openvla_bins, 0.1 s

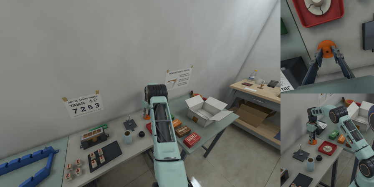R 69 216 936, -1 87 50, -87 23 -43, 35. Base. Camera 1541, 0 -86 -50

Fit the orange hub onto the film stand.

127 120 123 128 128 128 0 128 128 128
